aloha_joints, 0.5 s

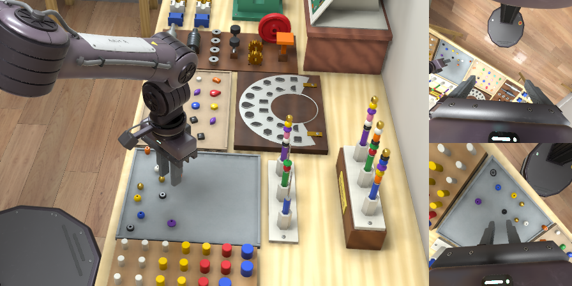R joints 88 81 -118 106 -61 -9 93, 361 -415 67, 0 0 -100, -34 94 0, 25. L joints 155 7 -109 116 -46 52 -150, 303 -53 413, 0 0 -100, 0 100 0, 110. Torso joints 859. Base. Camera 85 -1170 922, 32 65 -69, 90 -43 2
[2.703, 0.118, -1.900, 2.023, -0.800, 0.915, -2.620, 1.00, 1.530, 1.412, -2.058, 1.847, -1.062, -0.149, 1.627, 0.23, 0.859, 0.000, 0.000, 0.000]

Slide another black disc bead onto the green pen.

[2.703, 0.118, -1.900, 2.023, -0.800, 0.915, -2.620, 1.00, 1.461, 1.408, -2.087, 1.864, -0.972, -0.188, 1.630, 0.23, 0.859, 0.000, 0.000, 0.000]
